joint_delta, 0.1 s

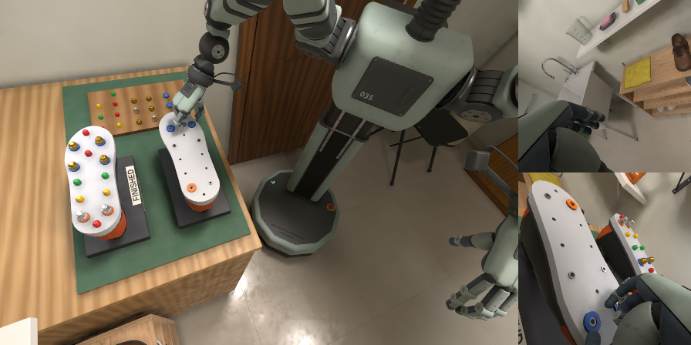R joints 135 7 -69 136 -60 17 -32, 342 -439 183, 0 0 -100, 94 -33 0, 20, tips 13 17 91, 14 62 91, 5 37 62, -8 34 55. L joints 150 21 49 97 56 -18 -17, 545 136 380, 0 0 -100, -100 0 0, 81, tips 13 10 103, 18 -89 104, 3 -89 105, -11 -90 102. Torso joints 811. Base. Camera 750 -158 737, -53 -8 -84, -38 91 15

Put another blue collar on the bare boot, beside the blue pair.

R510490489502502486509500t500500500i500501500m500500500r500500500 L500501500501500500500500 B500500500
